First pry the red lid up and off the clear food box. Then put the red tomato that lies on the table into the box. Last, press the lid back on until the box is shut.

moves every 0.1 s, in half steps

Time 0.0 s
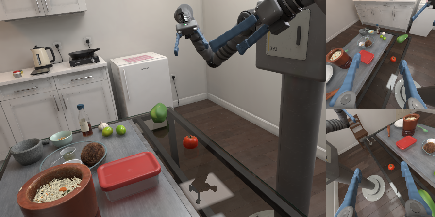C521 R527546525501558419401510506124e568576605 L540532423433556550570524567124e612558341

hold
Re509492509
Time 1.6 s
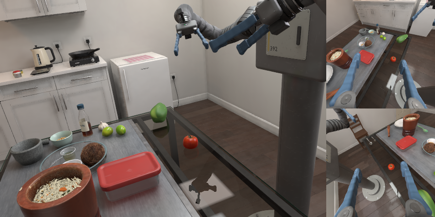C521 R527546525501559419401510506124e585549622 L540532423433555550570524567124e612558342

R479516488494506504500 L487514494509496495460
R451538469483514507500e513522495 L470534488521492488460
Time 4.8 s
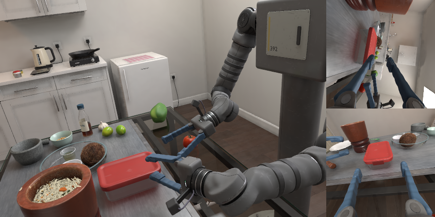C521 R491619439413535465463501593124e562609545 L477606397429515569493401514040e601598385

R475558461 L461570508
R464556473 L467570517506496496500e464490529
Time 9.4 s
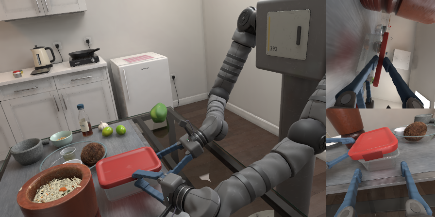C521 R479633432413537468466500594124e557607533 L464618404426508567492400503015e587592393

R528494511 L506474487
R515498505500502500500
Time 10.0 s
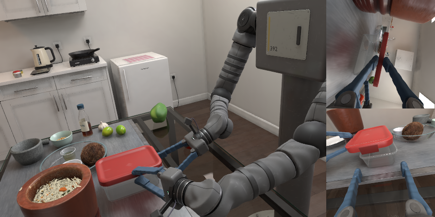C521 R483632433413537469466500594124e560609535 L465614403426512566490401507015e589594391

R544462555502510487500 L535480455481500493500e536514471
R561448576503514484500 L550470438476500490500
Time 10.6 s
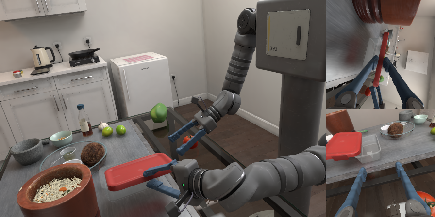C521 R497620451416550479477502597094e573613541 L477608388428532561483406528015e601595379

R563478591504518482500 L553470437476500490500
R561494594505518480500 L553470437476500490500e539480443
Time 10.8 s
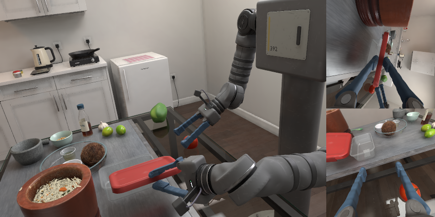C521 R502618459418555484482502598094e580615543 L481605382428538558480409535015e605594374

R559508598505520480500 L549472441476502490500e533476447
R559522598505520480500 L534480459483502494500e522482464
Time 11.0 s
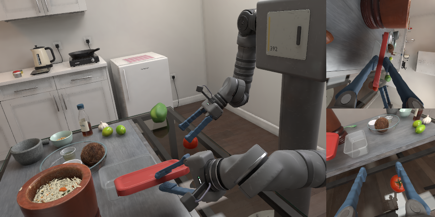C521 R508618467421560488487502599094e587616545 L486603377430545555477412542015e608592369

R556526594506518483500 L518488477
R538520568504514487500
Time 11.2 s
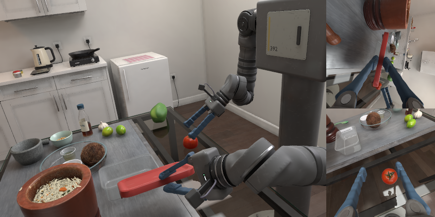C521 R513620476424564493492501600094e594616548 L488601374430548554477414546015e610591366

R520512536
hold
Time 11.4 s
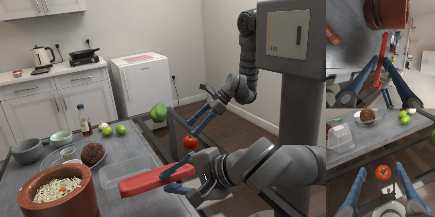C521 R515621480425567496495501600094e597616549 L488601374431548554477414546015e610591366

hold
hold
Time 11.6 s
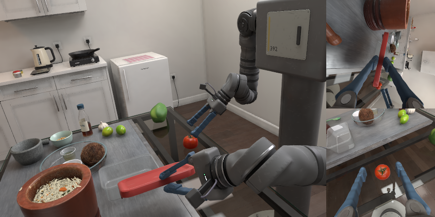C521 R515622480426567497496500600094e597616549 L488601374431548554477414546015e610591366

R491526500
R482554500
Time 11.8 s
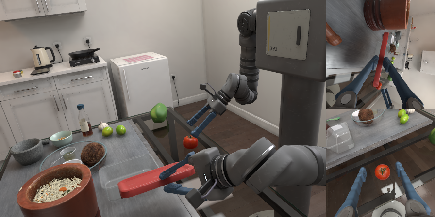C521 R515622480426567497496500600094e597616549 L488601374431548554477414546015e610591366

R475572501
R475572501
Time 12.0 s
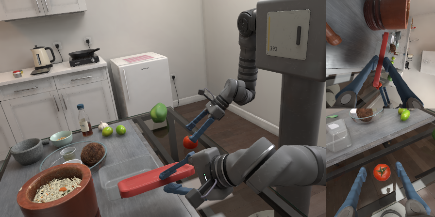C521 R513629480426567497496500600094e595615552 L488601374431548554477414546015e610591366

R479564501 L502500501
R484554501
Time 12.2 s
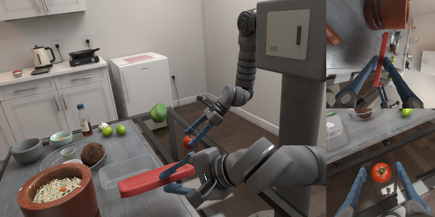C521 R511635480426567497496500600094e593615555 L488601374431548554477414546015e610591366

R491536500
hold
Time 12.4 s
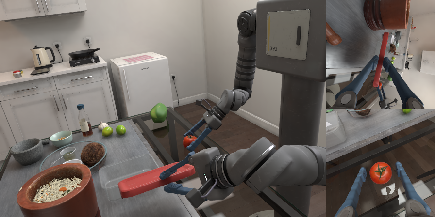C521 R510639480426567497496500600094e592614556 L488601374430548554477414546015e610591366

hold
R500500500500500500460
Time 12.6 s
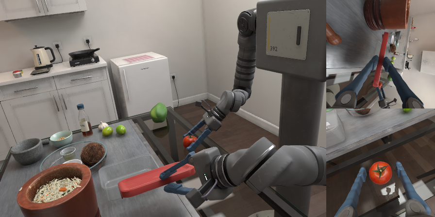C521 R510639481426567497496500600094e592614556 L488601374431548554477414546015e610591366

R500500500500500500460
R500500500500500500460
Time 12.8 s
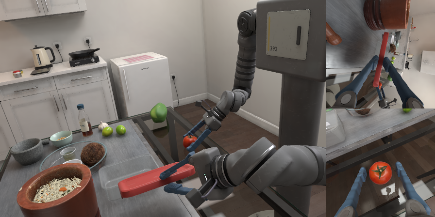C521 R510639481426567497496500600090e592614556 L488601374431548554477414546015e610591366

hold
R500500500500500500471
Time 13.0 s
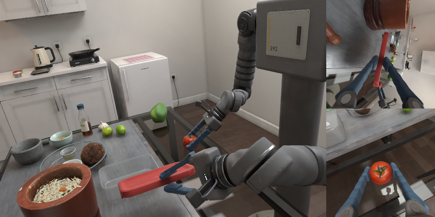C521 R510639480426567497496500600059e592614556 L488601374431548554477414546015e610591366

hold
hold
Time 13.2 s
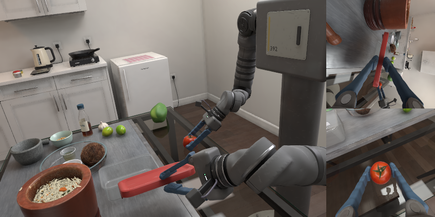C521 R510639481426567497496500600055e592614557 L488601374431548554477414546015e610591366

hold
hold
R493464492
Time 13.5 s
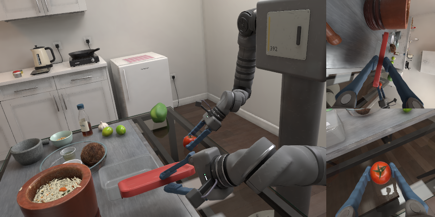C521 R510639481426567497496500600054e592614556 L488601374431548554477414546015e610591366

R486430484
R475406474500498500500
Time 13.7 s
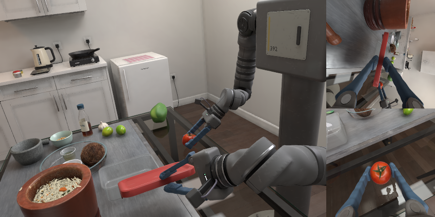C521 R508634479426567497496500600054e592615554 L488601374431548554477414546015e610591366

R469408467
R459418456500494500500
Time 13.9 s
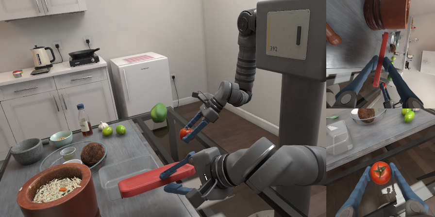C521 R506626477426567496495500600054e590616547 L488601374431548554477414546015e610591366

R449430444499490502500
R437442433501486503500
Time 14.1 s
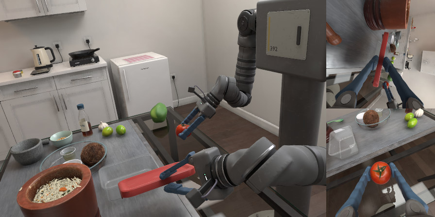C521 R502620472426567494493500600054e586616540 L488601374431548554477414546015e610591366

R428454425500484504500 L500500500500500500500
R421464415500482504500
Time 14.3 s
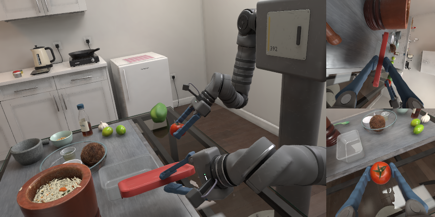C521 R496615466426566491488500599054e579615534 L488601374431548554477414546015e610591366

R420472412498482504500
R419478411499480502500
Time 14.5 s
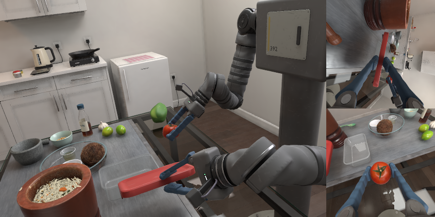C521 R489613458425565487483500599054e571613530 L488601374431548554476414546015e610591366

R419486411498480504500
R416494412498480504500
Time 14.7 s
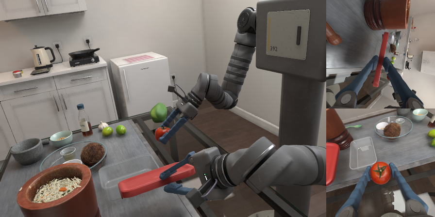C521 R481611450426565483477499597054e563610526 L488601374431548554476414546015e610591366

R417502410498482504500
R416506412497482501500
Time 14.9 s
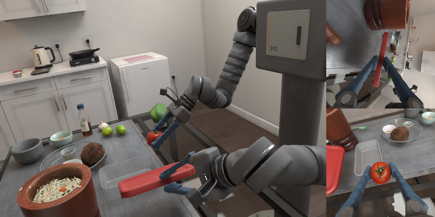C521 R474611442426564479472499596054e556606523 L488601374431548554476414546015e610591366

R417510410497482501500
R418512413496482503500
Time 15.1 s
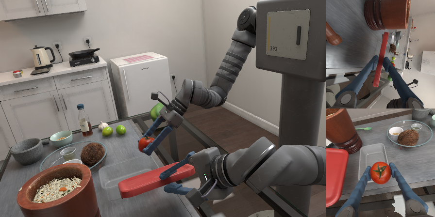C521 R467612435427564475467500594054e549601520 L488601374431548554476414546015e610591366

R422514418498484504500
R446510442498488504500
